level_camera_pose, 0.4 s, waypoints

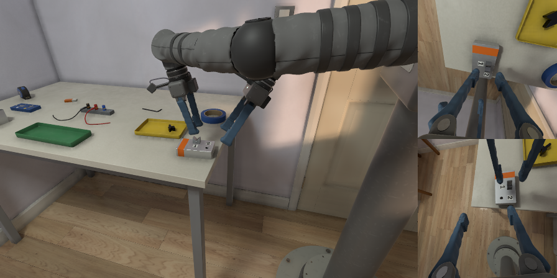R 49 317 588, -53 84 -10, 4 14 99, 99. L -49 334 668, 25 97 -5, 20 0 98, 41. Camera 427, -1 50 87, 100 1 0
R512579397447584490504514599099 L488584417525597495520500598041

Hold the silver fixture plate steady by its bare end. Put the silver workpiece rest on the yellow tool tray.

R502587410437577512520500598096
